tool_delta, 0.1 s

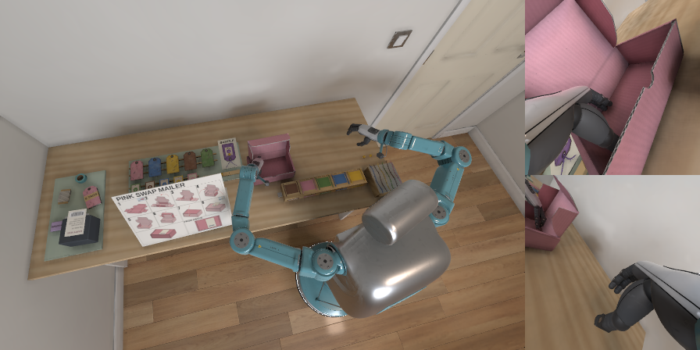R 469 989 647, -21 95 23, -65 -31 70, 55, tips 15 12 124, 21 82 125, 4 82 126. L 4 1134 528, 0 100 1, -25 1 -97, 96, tips 16 9 123, 21 -106 124, 4 -107 125. Base. Camera 1151, 2 91 41, 100 -2 0

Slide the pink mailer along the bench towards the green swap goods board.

R500501501500500500501t500500500i500500500m500500500 L501499492500500500490t499491501i500511501m501511500
